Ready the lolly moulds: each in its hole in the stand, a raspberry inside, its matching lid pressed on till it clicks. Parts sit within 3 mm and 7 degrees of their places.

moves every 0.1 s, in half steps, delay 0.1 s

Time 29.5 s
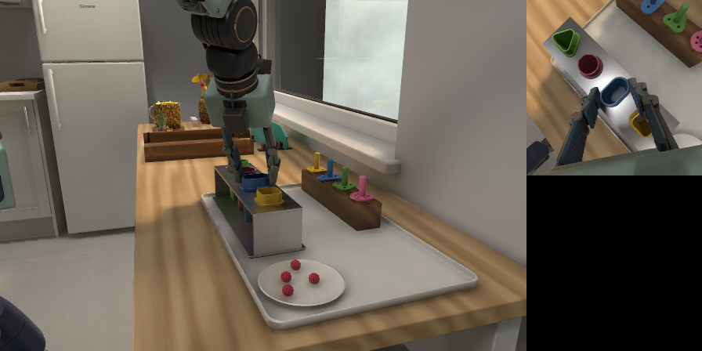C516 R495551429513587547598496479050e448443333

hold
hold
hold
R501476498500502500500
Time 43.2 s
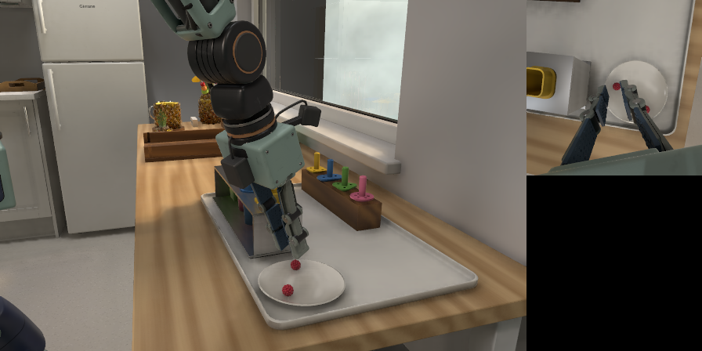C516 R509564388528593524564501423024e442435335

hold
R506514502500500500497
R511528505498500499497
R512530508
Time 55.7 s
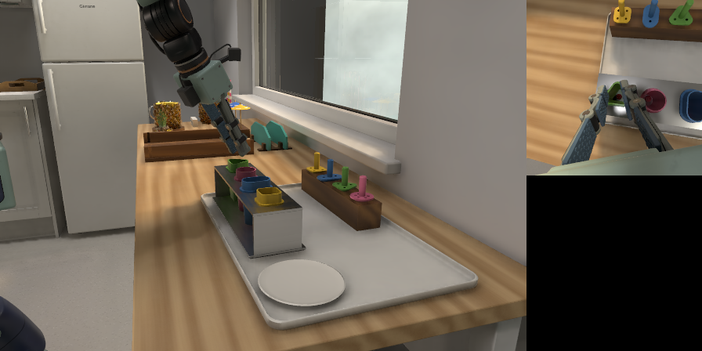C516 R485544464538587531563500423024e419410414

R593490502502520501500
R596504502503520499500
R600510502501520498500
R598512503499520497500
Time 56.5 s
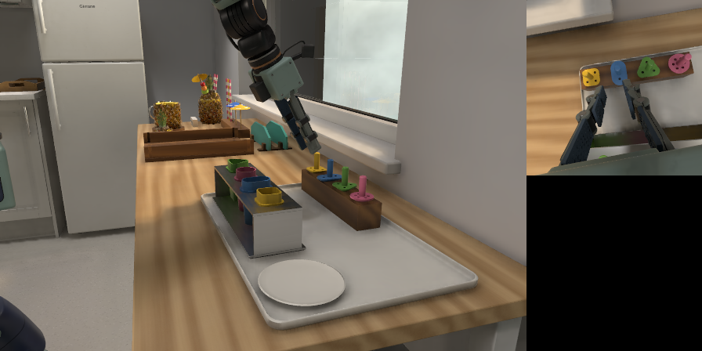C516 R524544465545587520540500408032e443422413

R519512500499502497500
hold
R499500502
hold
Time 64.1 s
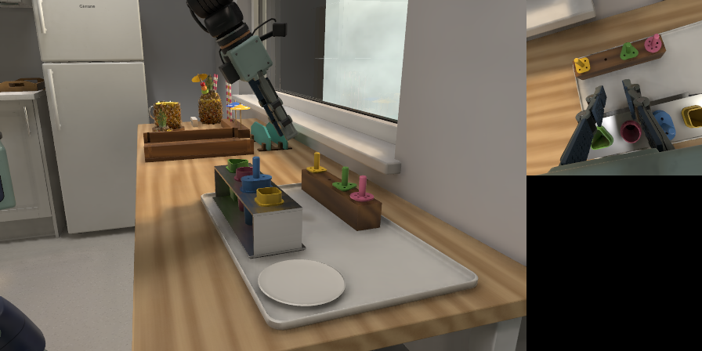C516 R510535458548587514529500404032e428412411

R554534591501508498500
R548542585501508498500
R533544559
R519540533500502496500
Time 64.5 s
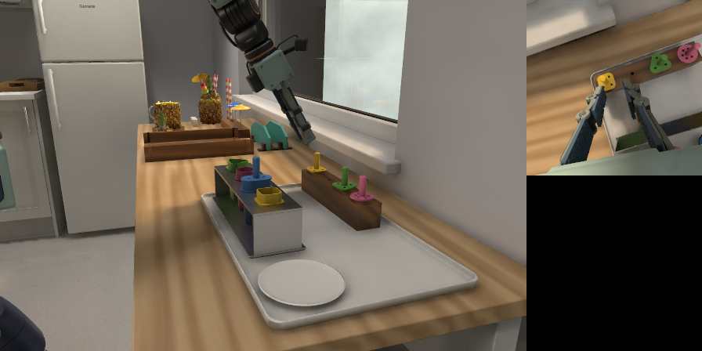C516 R522542477548587511523500403032e439425424

R509524513e498520529
R502508504e494506513
Re496500502
hold
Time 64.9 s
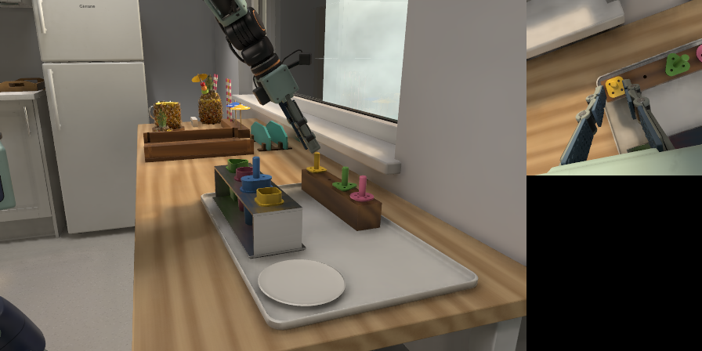C516 R524547482550586511521500402032e440431430

R503504499
R509522501
R518540502
R521546504
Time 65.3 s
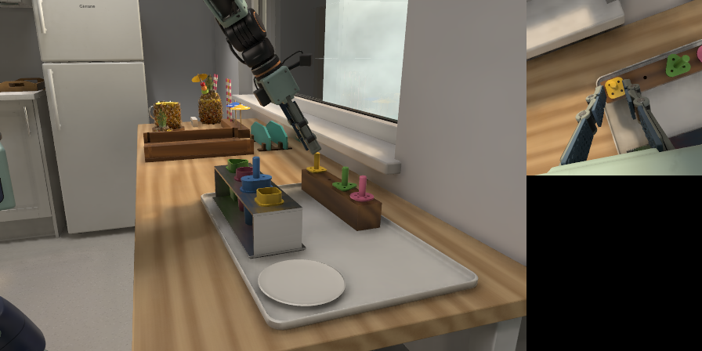C516 R525549482550586511522500402032e441432431

R519540503
R511524502
R503508499500498500468
hold
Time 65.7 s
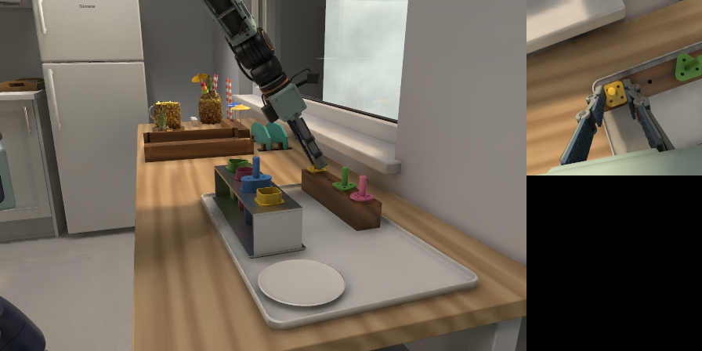C516 R529557482550586511522500402032e445438434

R500498500
hold
hold
hold
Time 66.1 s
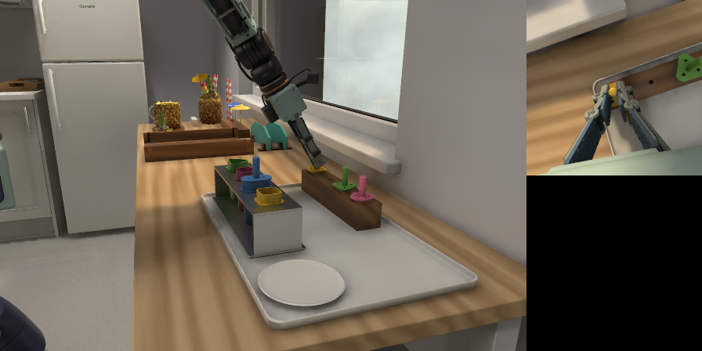C516 R529557483550586511522500403012e445438433

hold
R500478500
R500452500
R498422499
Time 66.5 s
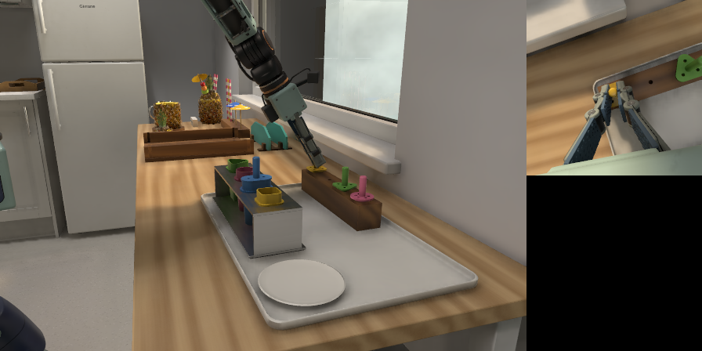C516 R529556483550586511522500403011e445437433

R498408492502502501500
R489412469e473444452
R476428444
R466452424
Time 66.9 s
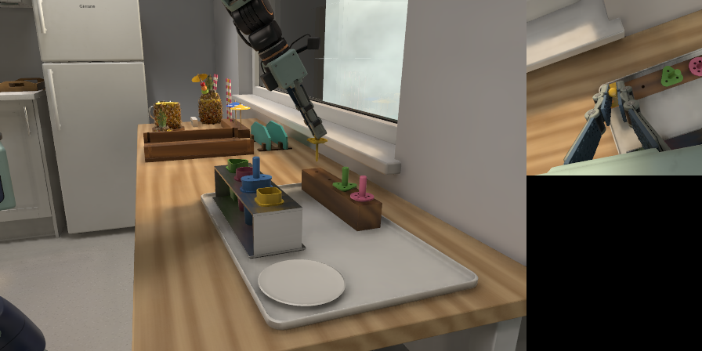C516 R528538480550586511522500402011e441427424

R463472410
R461480402
R460480403
R459482405
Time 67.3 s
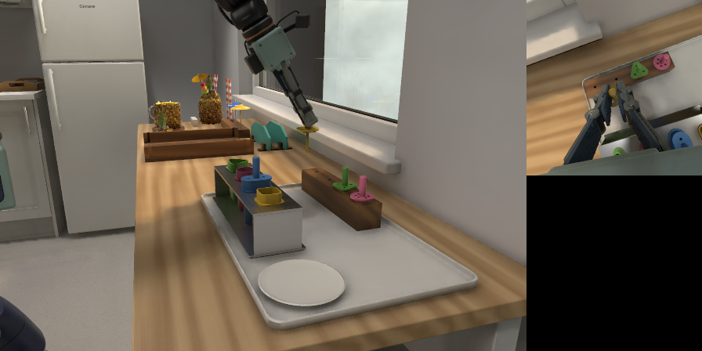C516 R520529461550586512522501402011e431415411

R459482405
R460480403
R460480406
R460482403
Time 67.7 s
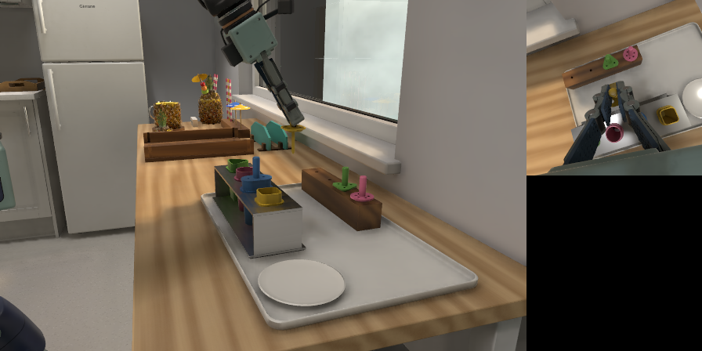C516 R511525440550586512522500403011e421407399

R460484406501500503500
R464506415
R471530427
R481544455
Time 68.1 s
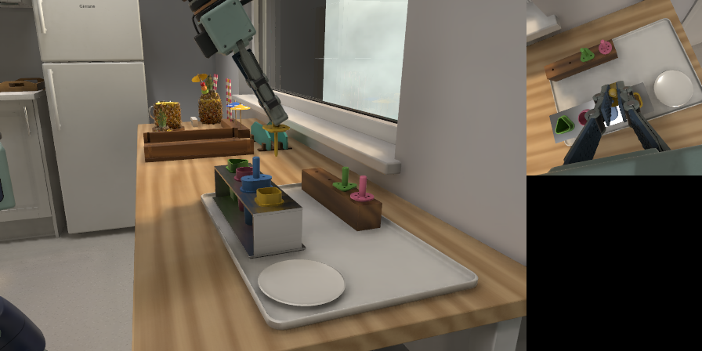C516 R502523420550586512522501403011e410402389

R495542482
R499542497497502501500
R498544499
R498544499498500499500
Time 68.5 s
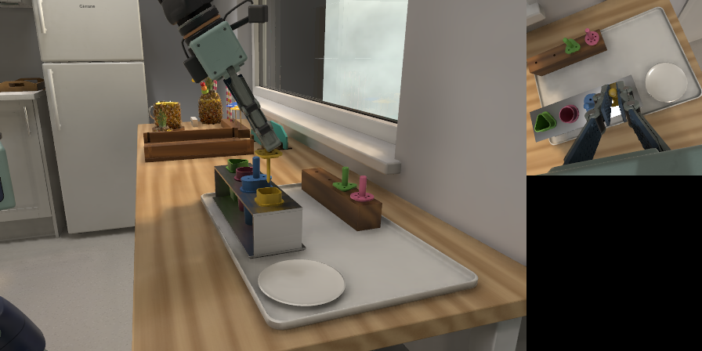C516 R500533414549586511522500402011e414404391

R502542497e524520570
R502538497e522520566
R501520498e511512538
R501506498e503504514
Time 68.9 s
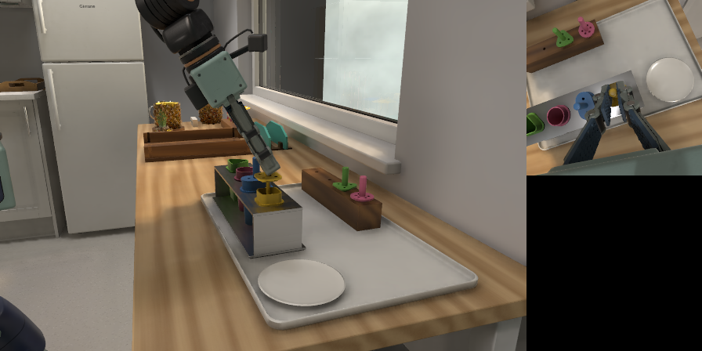C516 R500542414549586512522500402011e420407404

hold
hold
R500510500
R503520499
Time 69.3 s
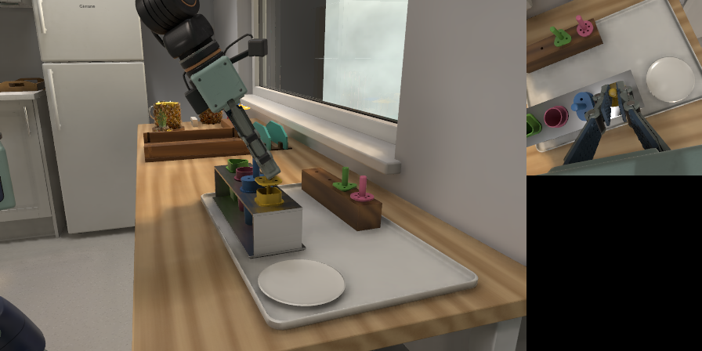C516 R500543414549586511522500402011e420408406

R503522499498498499500
R501518498
R498516499
R499518497
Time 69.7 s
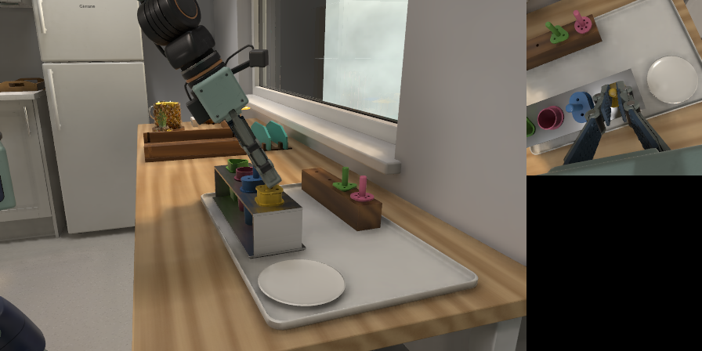C516 R500547414549586511523500403011e423411412

R501526498
R501530498
hold
R501526498
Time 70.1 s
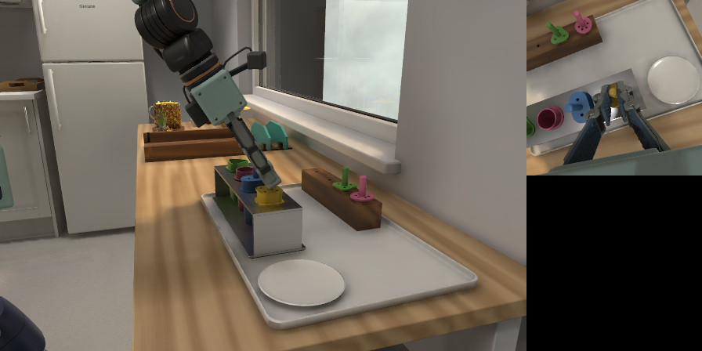C516 R500548414550586512523500403011e424412413

R501514498
R501504498
R499500497
hold
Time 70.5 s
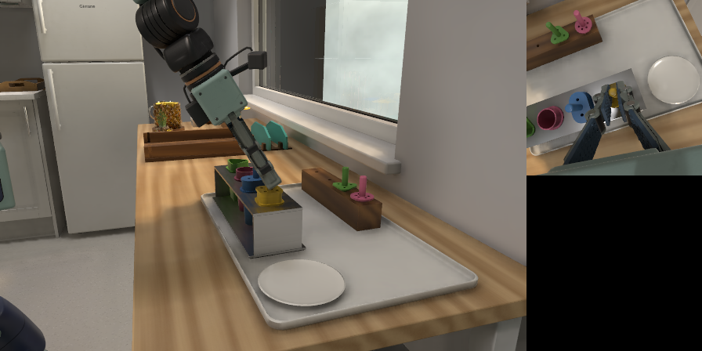C516 R500548414550586512523500403011e423411412

hold
R501500498500502500520
hold
hold
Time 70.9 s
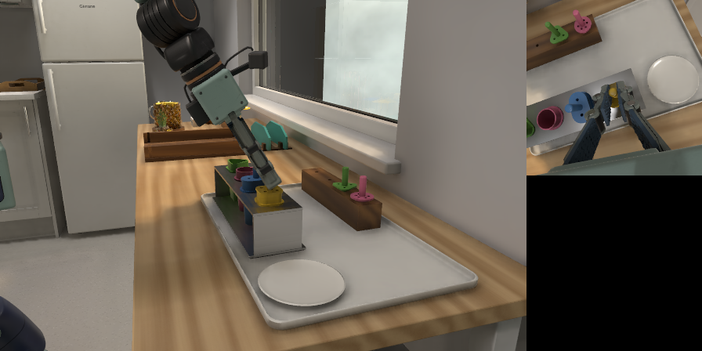C516 R500548414550586511522500402016e423411412

hold
hold
hold
R500498500
R499482502
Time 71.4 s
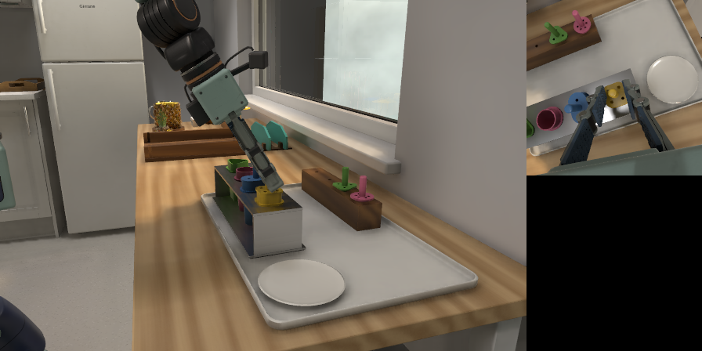C516 R500547414550586511522500402031e423411412

R502464504
R530462517501500498500
R562472530502502497500
R580490542500502496500
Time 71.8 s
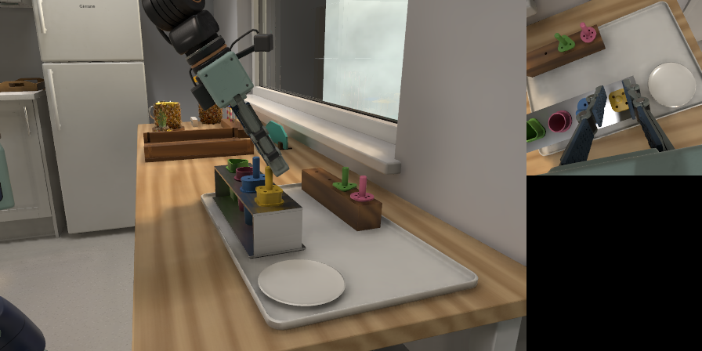C516 R504541416551585511522500402031e421408406

R585504545502502494500
R587514546503502492500
R586516543501502491500
R586518543501502491500
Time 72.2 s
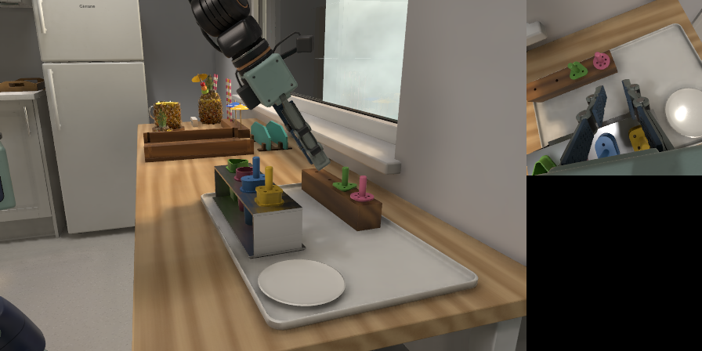C516 R523542426554583511520500402031e431413409

R579522540503502492500
R562524530502502494500
R539522520
R518512509
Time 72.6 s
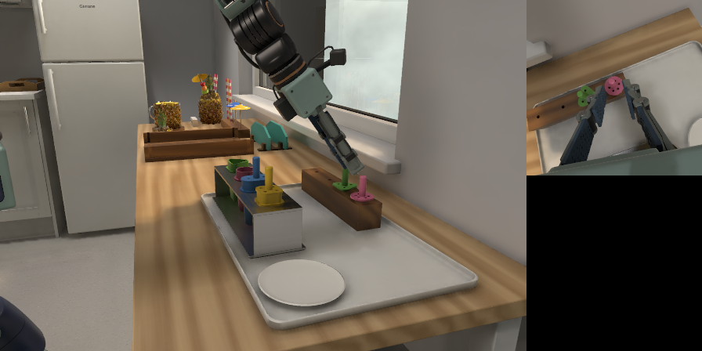C516 R538547433558581511518500402031e441423417

R505504503
hold
hold
R509520501
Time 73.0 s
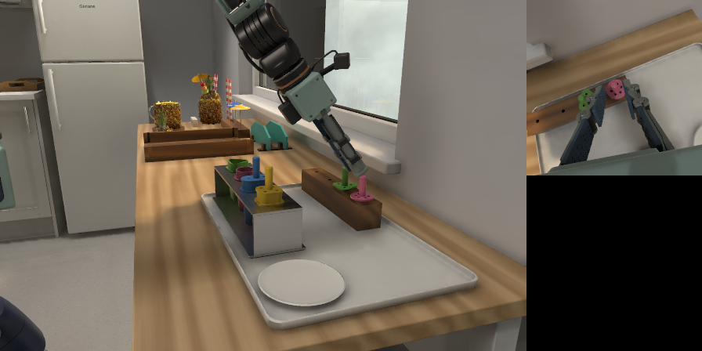C516 R539547434558581511518500402031e442425418

R519540503
R523550505
R518544505498500499500
R511524502
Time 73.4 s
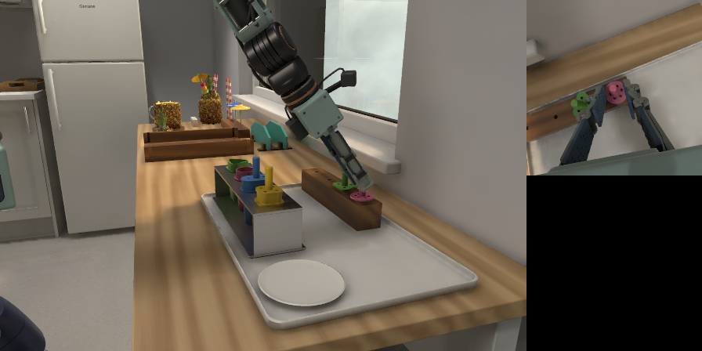C516 R543556435558581511518500402031e447431423

R504510500501500498468
R501500498
R500498500500500500500
hold
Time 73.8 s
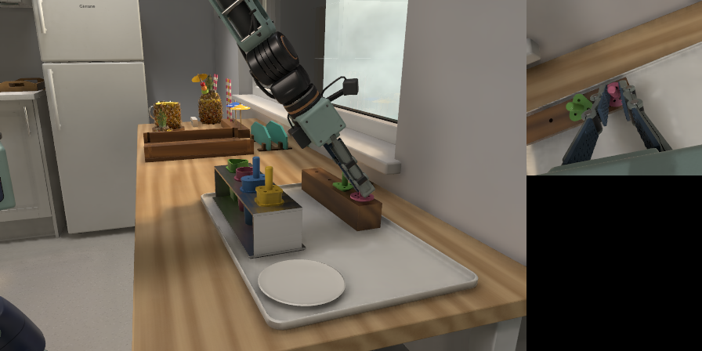C516 R544558435559580511518500402013e448434426

hold
hold
R500478500
R500452500
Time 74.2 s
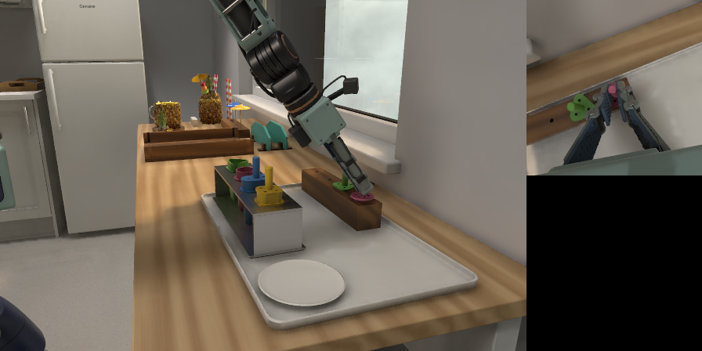C516 R544557435558580511518500402011e448434426

R498426499
R496412500500498500500
R481406504502490497500
R461410509503482492500
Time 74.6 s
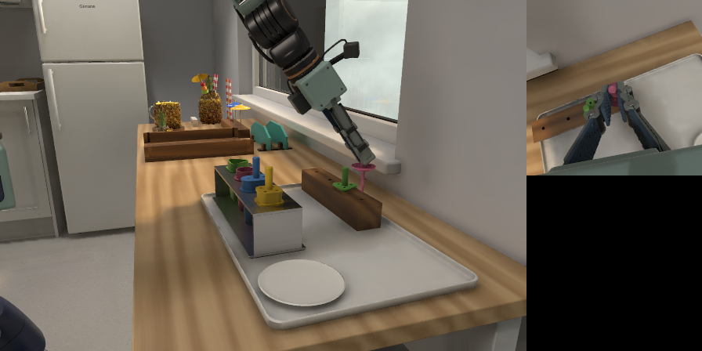C516 R543540435559580511519499402011e444424413

R441428515503478488500
R423448520504478486500e409458527
R412462522505480489500e410466526
R406472521503480492500e417470507
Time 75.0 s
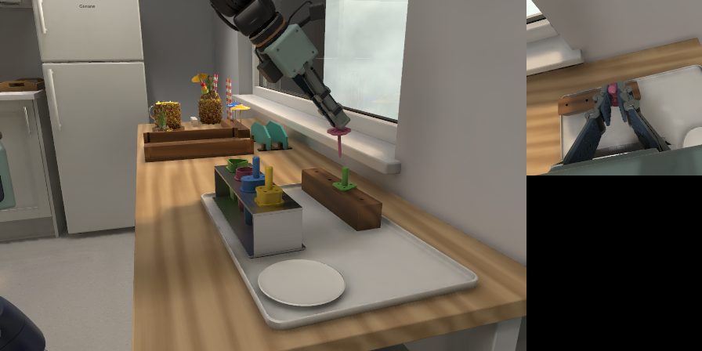C516 R529526439564574523535500406011e428412410

R401480522501482498500e427470480
R401482522498484503500e436468455
R399486521496486510500
R398494523496486514500
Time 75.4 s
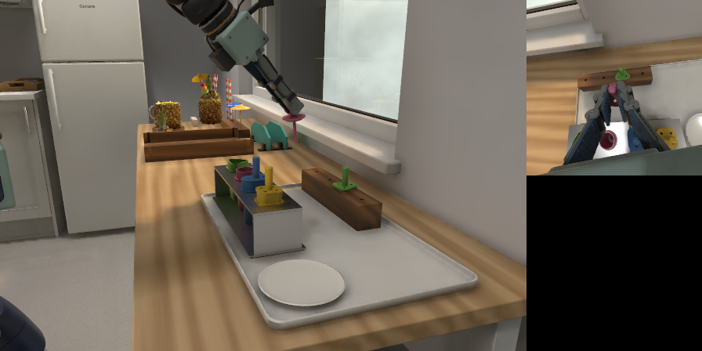C516 R508521443561573531547499412011e412405406

R409522520493488515500
R425554517491492513500
R451584514495494508500
R480592506498498503500
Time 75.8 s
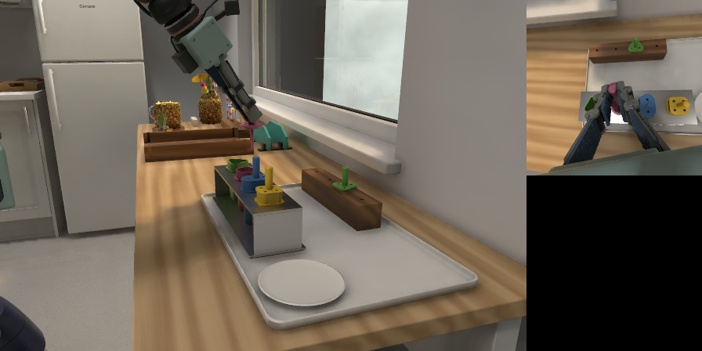C516 R490528447551580532553500415011e405403400

R497580498
R499556497
R498530499
R500508500
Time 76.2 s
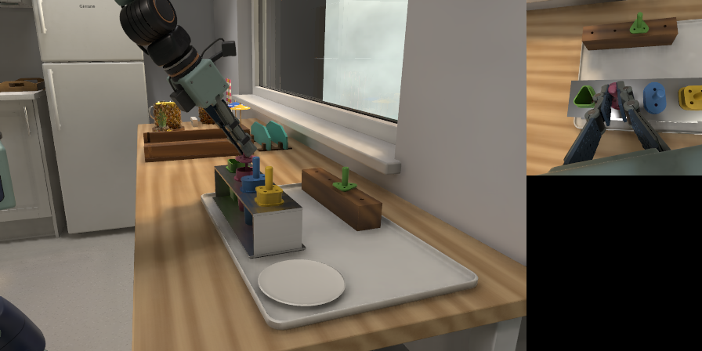C516 R488543447550580532553500415011e411410420

hold
hold
R498510499
R498518496498498499500
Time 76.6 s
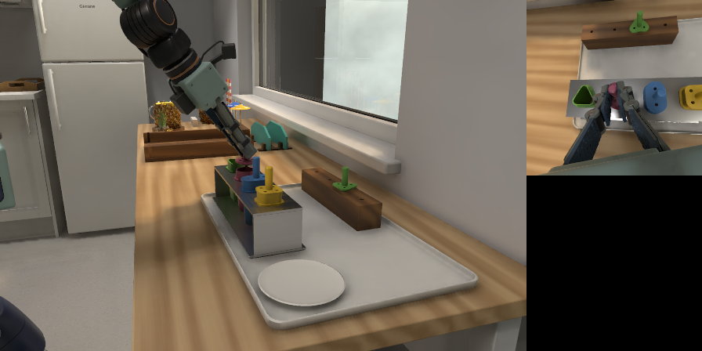C516 R488544447550580532553501415011e412411421

R499520497
R501518498
R500518500
R500518500
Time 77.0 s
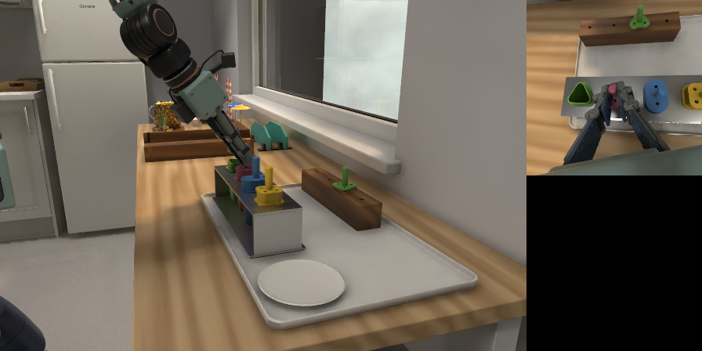C516 R488547447550580532554500416011e413413425

R498524499
R500528500
hold
R500526500
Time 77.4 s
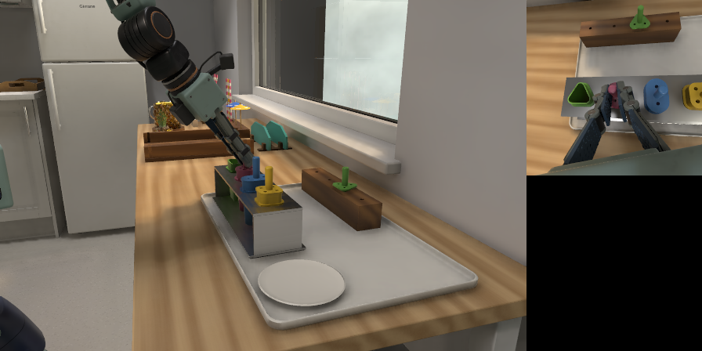C516 R488548447551579533554500416011e414414427

R500516500
R500504500
R500502500
hold
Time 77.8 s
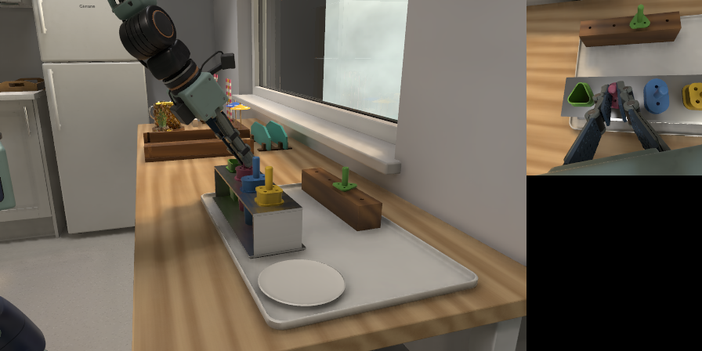C516 R488548447550580533554500416011e413414426

R498502499499500502500
hold
hold
R500502500499500502520
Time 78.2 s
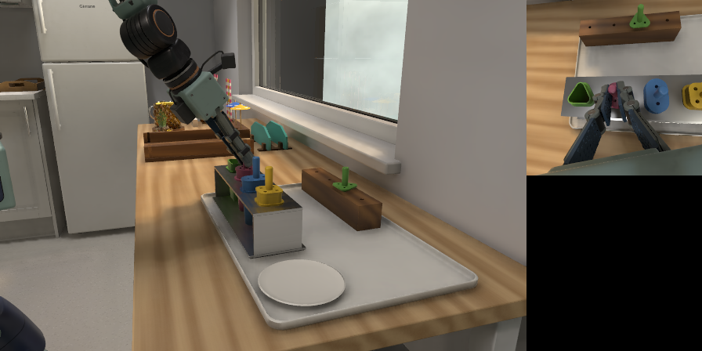C516 R488548447550580532554500416011e413414426

hold
hold
R500500500
hold
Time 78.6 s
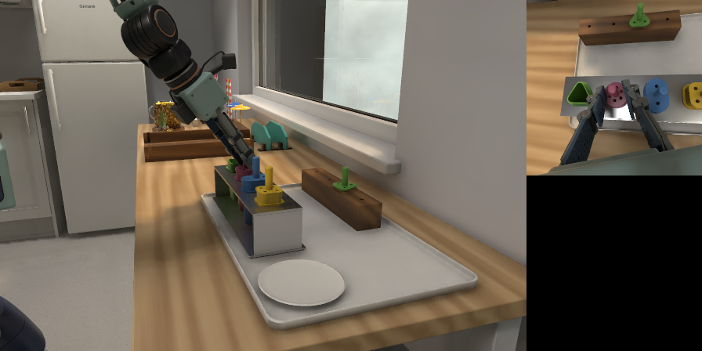C516 R488548447550581532554500416032e414414426

hold
R500496500
R500478500
R506458502500502500500
R536450504499510502500
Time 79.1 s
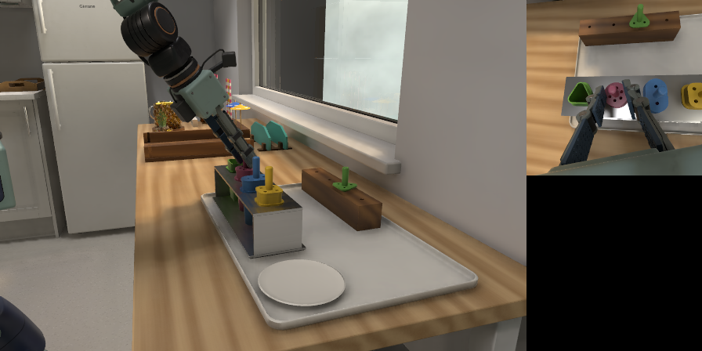C516 R488546447550581532554500416032e413412423

R571458505498518503500
R596476506498524506500
R604496507497526508500
R609508508498528506500
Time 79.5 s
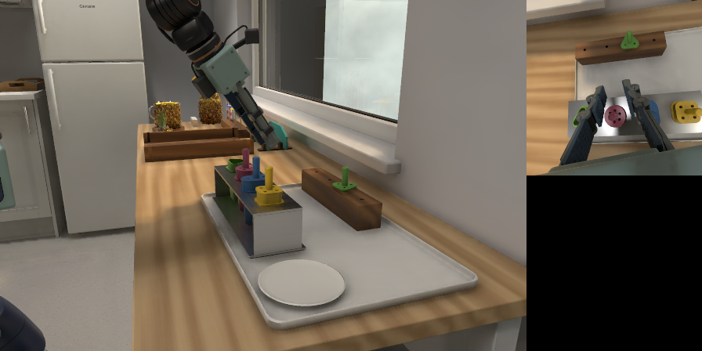C516 R501537448551582525544500410032e417409414

R606516508498528506500
R599528508498528506500
R594536505500526504500e573556527
R565542506501516503500e550550534
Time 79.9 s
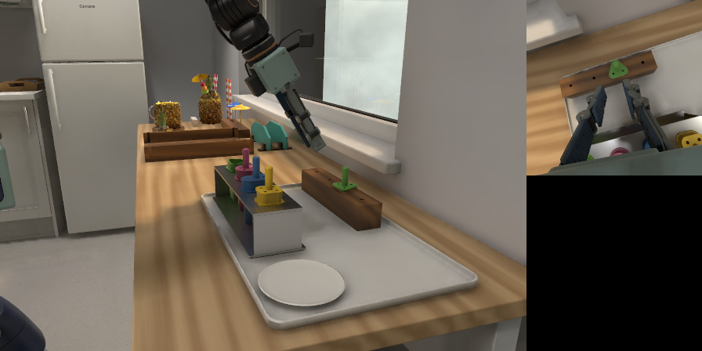C516 R525540449551585512524500403032e436418412

R536540504500508500500e531538529
R512526500
R502510501
hold
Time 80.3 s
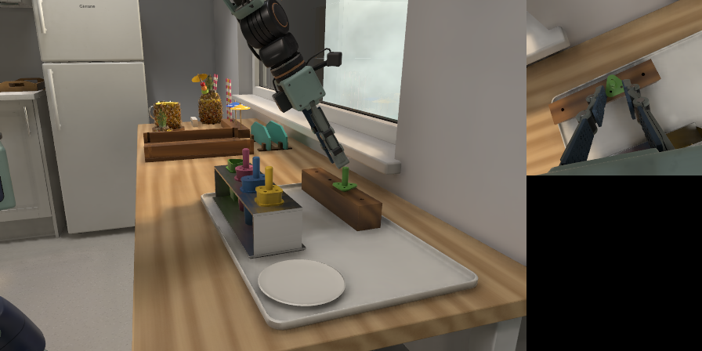C516 R534548450550586508515500401032e444426417

hold
R511520502
R518540505
R523548505
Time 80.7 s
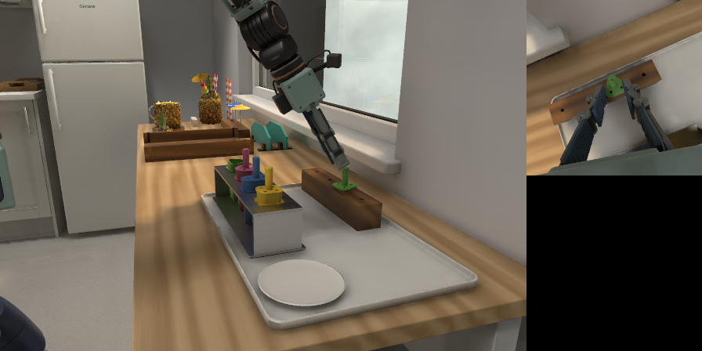C516 R535549450550586508516500401032e445427418

R520540506498500499500
R512524503
R504510500500500500468
hold
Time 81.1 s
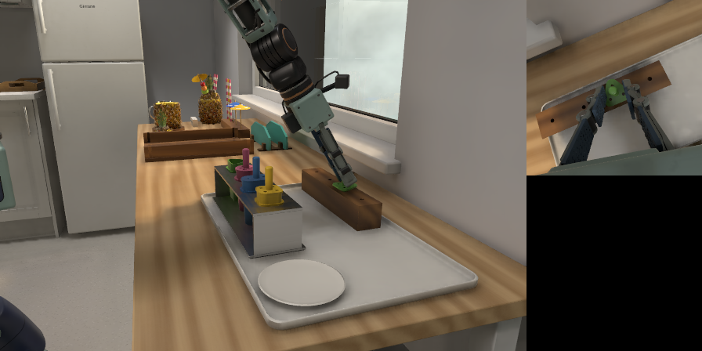C516 R539558451550586507515499401032e450434422

R501498498
hold
hold
hold
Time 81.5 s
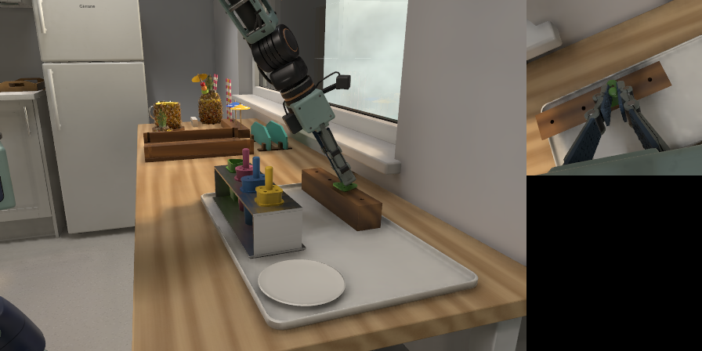C516 R539558451550586508515500401012e450434421

hold
hold
R500478500
R500452500
R497424501
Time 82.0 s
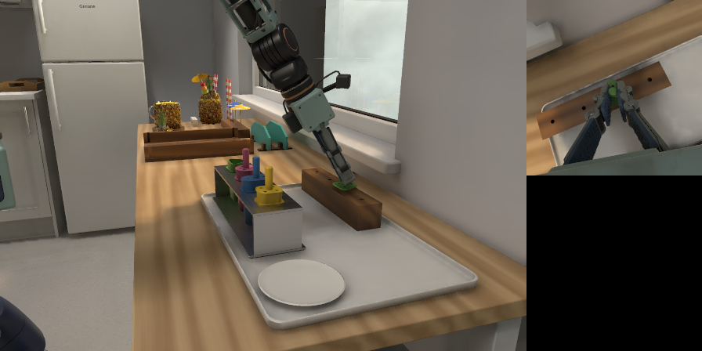C516 R540556451550586508515500401011e450433420

R494408501
R480404506
R463410510
R437430517
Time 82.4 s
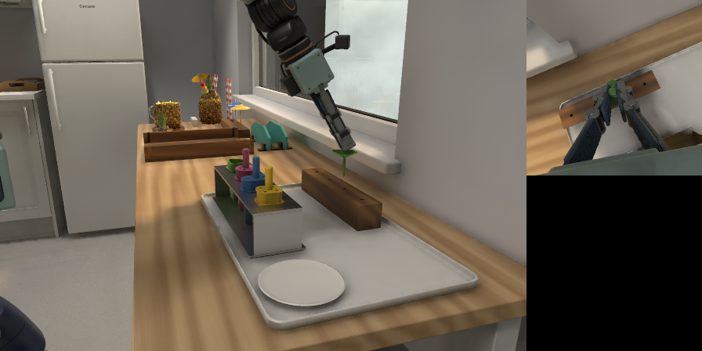C516 R537537451551586507515500401011e444423411

R418448521
R407466524
R404476524
R401480525501500503500
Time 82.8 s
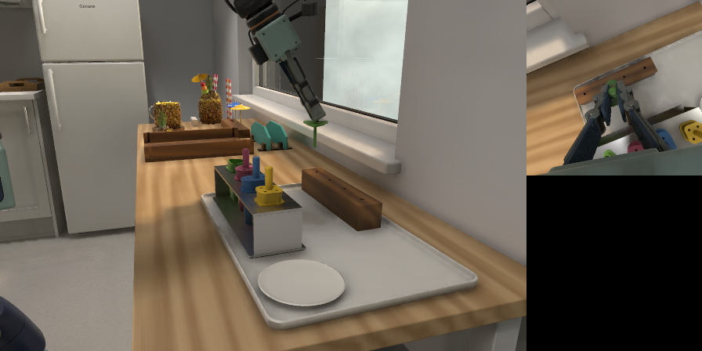C516 R521525455551586508516500401011e429413409

R400480524
R400484524
R401492525
R411522521
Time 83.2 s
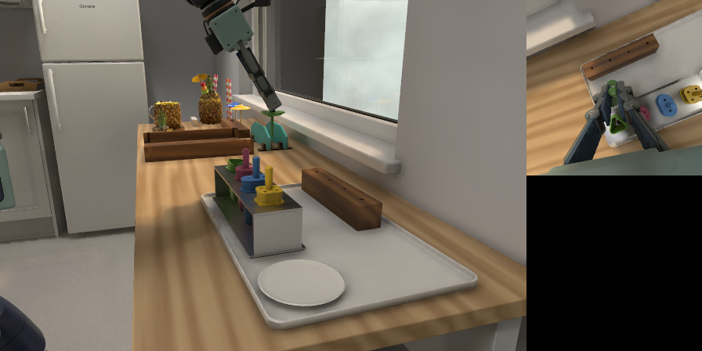C516 R500521460551586508516500401011e416407407

R430554517
R458582511
R481594504
R494580501
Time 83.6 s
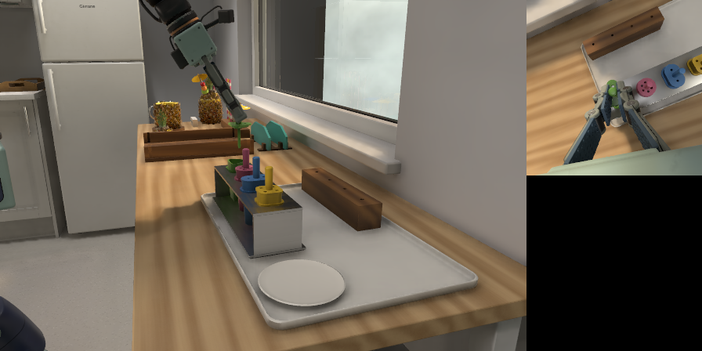C516 R484530464550586508516500401011e412407412

R498556499
R499526497
R501508498
hold
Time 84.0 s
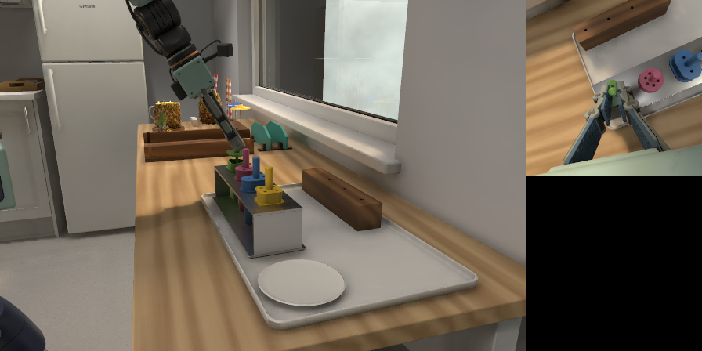C516 R484543464550586508516500401011e415412421

hold
hold
R498508499e507504504
R499516497500502500500e507508512
R499520497e504510517
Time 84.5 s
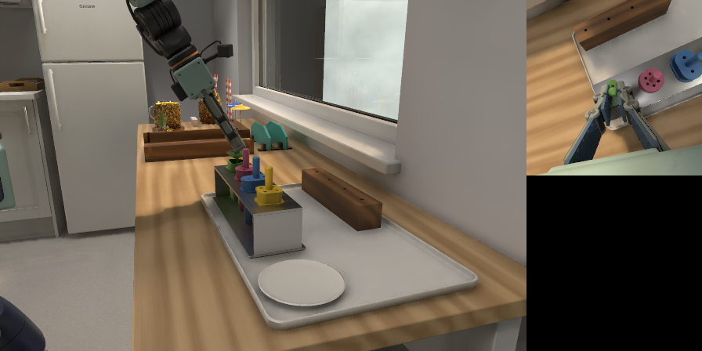C516 R484544464550586508516500401011e416412421

R500518500e502510515
R500518500e502510515
R498520499e503510518
R500526500e506512520
